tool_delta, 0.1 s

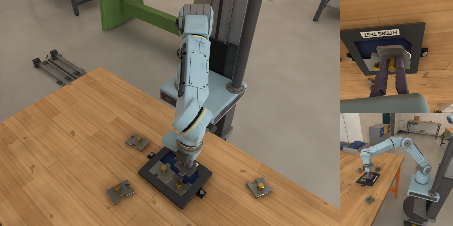R 47 643 419, 0 100 1, 83 1 -55, 15. Base. Camera 714, -1 72 70, 100 1 0

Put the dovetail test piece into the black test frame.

R499508514499499496485 B500500500
